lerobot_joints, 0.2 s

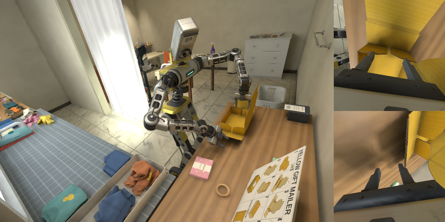R joints 38 66 -65 110 63 -34 49, 457 -217 49, 49 45 -75, -3 86 50, 50. L joints 99 38 -122 101 92 -63 -27, 441 179 82, 1 0 -100, 100 4 1, 79. Torso joints 418. Base. Camera 710 -952 773, -59 62 -52, 78 61 -15
{"right_j1.pos": 37.7, "right_j2.pos": 65.6, "right_j3.pos": -64.6, "right_j4.pos": 109.6, "right_j5.pos": 63.1, "right_j6.pos": -33.5, "right_j7.pos": 48.9, "right_grip.pos": 45, "left_j1.pos": 99.3, "left_j2.pos": 37.8, "left_j3.pos": -122.0, "left_j4.pos": 100.5, "left_j5.pos": 92.2, "left_j6.pos": -62.7, "left_j7.pos": -27.4, "left_grip.pos": 72, "t1.pos": 417.7, "forward.pos": 0.0, "left.pos": 0.0, "turn_left.pos": 0.0}

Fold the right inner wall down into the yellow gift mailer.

{"right_j1.pos": 40.7, "right_j2.pos": 64.0, "right_j3.pos": -62.6, "right_j4.pos": 114.7, "right_j5.pos": 59.2, "right_j6.pos": -41.6, "right_j7.pos": 56.0, "right_grip.pos": 45, "left_j1.pos": 98.1, "left_j2.pos": 37.7, "left_j3.pos": -122.6, "left_j4.pos": 100.5, "left_j5.pos": 91.5, "left_j6.pos": -61.6, "left_j7.pos": -27.0, "left_grip.pos": 72, "t1.pos": 416.9, "forward.pos": 0.0, "left.pos": -0.1, "turn_left.pos": 0.0}
